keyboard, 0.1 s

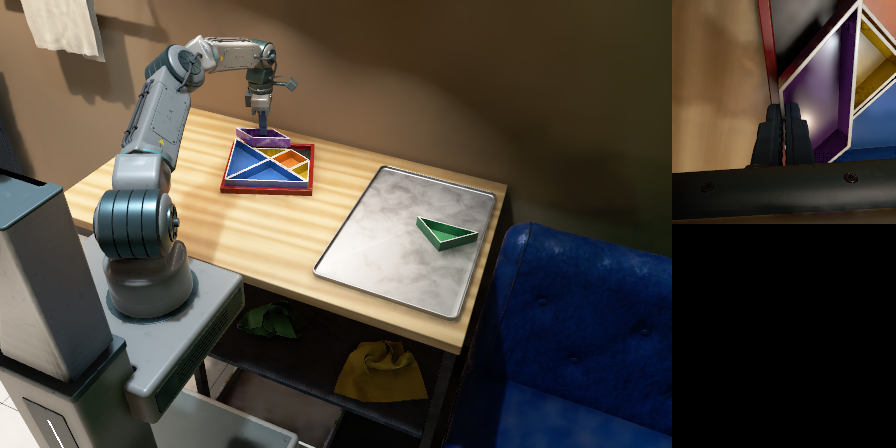R -178 767 1382, 1 100 -2, 1 -2 -100, 3. Base. Camera 834, 3 63 78, 100 -4 0

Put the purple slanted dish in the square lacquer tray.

> f4 w1 x2
